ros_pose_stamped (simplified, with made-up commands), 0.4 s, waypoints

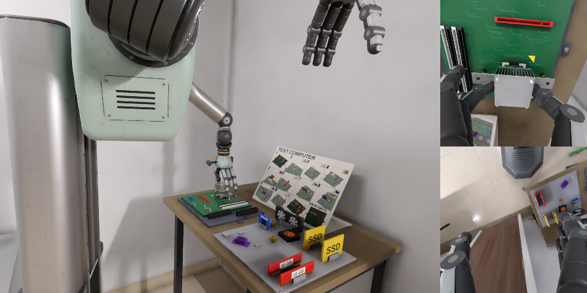R 385 -142 573, 0 0 -100, 0 100 0, 126, tips 0 -75 145, 23 74 147, 0 74 147, -23 74 147. L 369 626 80, 2 0 -100, -35 94 0, 49, tips 0 34 145, 23 -77 145, 0 -33 146, -23 -78 145. Base. Camera 91 -561 482, 21 96 -18, 98 -20 5
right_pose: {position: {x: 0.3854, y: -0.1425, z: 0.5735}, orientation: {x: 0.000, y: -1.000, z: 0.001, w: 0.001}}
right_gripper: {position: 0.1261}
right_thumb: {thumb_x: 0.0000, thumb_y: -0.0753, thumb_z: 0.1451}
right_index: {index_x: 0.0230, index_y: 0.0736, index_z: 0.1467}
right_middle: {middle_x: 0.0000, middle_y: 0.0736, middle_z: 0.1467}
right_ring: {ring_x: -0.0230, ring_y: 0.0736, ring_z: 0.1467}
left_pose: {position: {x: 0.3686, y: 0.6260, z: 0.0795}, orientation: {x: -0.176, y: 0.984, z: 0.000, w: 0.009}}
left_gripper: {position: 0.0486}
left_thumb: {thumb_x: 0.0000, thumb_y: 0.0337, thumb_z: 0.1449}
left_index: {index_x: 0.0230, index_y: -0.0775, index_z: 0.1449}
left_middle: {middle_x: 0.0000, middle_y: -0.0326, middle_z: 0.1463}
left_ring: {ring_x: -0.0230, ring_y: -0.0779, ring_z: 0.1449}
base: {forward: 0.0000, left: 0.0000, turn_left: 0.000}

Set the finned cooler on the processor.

right_pose: {position: {x: 0.3856, y: -0.1423, z: 0.5735}, orientation: {x: 0.000, y: -1.000, z: 0.000, w: 0.001}}
left_pose: {position: {x: 0.3680, y: 0.6260, z: 0.0706}, orientation: {x: -0.176, y: 0.984, z: 0.000, w: 0.009}}
left_gripper: {position: 0.0341}
left_thumb: {thumb_x: 0.0000, thumb_y: 0.0224, thumb_z: 0.1419}
left_index: {index_x: 0.0230, index_y: -0.0778, index_z: 0.1449}
left_middle: {middle_x: 0.0000, middle_y: -0.0156, middle_z: 0.1423}
left_ring: {ring_x: -0.0230, ring_y: -0.0775, ring_z: 0.1451}
base: {forward: -0.0002, left: -0.0001, turn_left: 0.000}
